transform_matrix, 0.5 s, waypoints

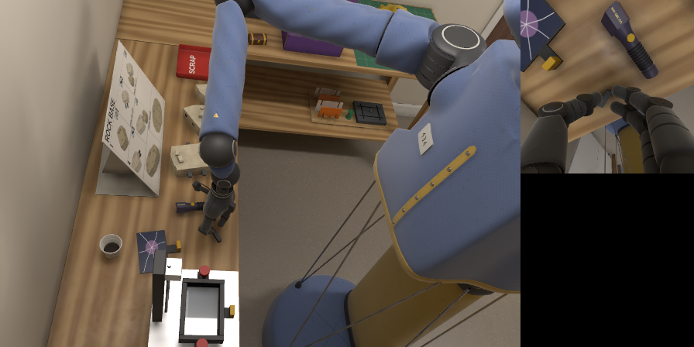R 571 -127 55, 1 0 -100, -59 -81 0, 13, tips 0 -19 175, 15 17 177, -15 16 177. Base. Camera 722 578 1290, -20 -58 -79, -98 9 18
matrix: 0.810 -0.587 0.006 0.571 -0.587 -0.810 -0.001 -0.127 0.006 -0.002 -1.000 0.055; gripper: 0.013; thumb: 0.000 -0.019 0.175; index: 0.015 0.017 0.177; middle: -0.015 0.016 0.177
base: 0.000 0.000 0.000

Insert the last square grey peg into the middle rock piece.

matrix: 0.820 -0.573 0.005 0.570 -0.573 -0.820 0.000 -0.127 0.004 -0.003 -1.000 0.022; gripper: 0.020; thumb: 0.000 -0.022 0.177; index: 0.015 0.021 0.178; middle: -0.015 0.020 0.178
